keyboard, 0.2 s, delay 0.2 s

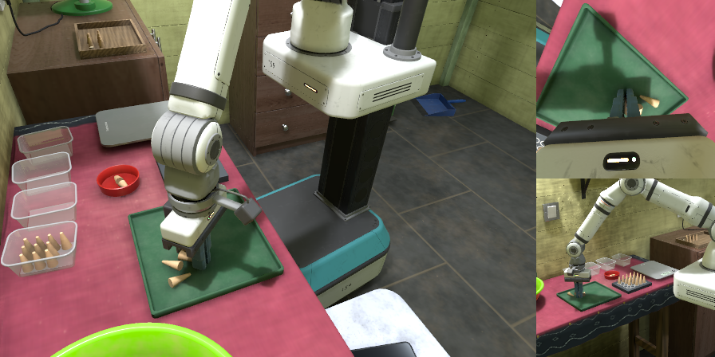R -87 489 403, 1 100 0, -36 1 -93, 4. Base. Camera 506, 2 62 78, 100 -4 0

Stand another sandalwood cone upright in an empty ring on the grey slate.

> d11 r8 s10 z2
